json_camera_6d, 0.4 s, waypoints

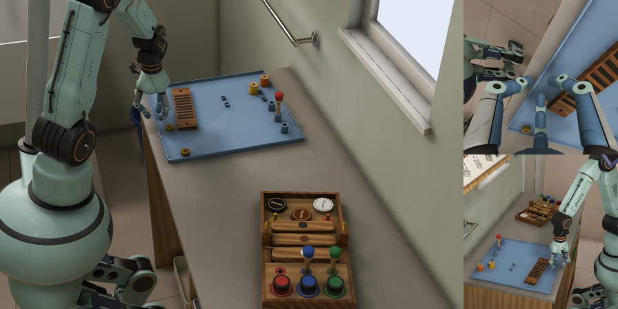R -223 -122 2028, 0 79 62, 96 -17 21, 28, tips 0 -23 146, 19 11 146, -18 11 146. Base. Camera 1189, 0 -79 -61
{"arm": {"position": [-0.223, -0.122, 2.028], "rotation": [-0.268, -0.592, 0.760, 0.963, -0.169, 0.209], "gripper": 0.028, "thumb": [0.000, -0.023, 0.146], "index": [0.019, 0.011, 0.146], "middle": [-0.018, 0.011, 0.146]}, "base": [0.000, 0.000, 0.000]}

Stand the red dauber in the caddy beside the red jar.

{"arm": {"position": [-0.224, -0.106, 2.040], "rotation": [-0.268, -0.592, 0.760, 0.963, -0.169, 0.209], "gripper": 0.030, "thumb": [0.000, -0.023, 0.147], "index": [0.020, 0.012, 0.146], "middle": [-0.020, 0.011, 0.146]}, "base": [0.000, 0.000, 0.000]}
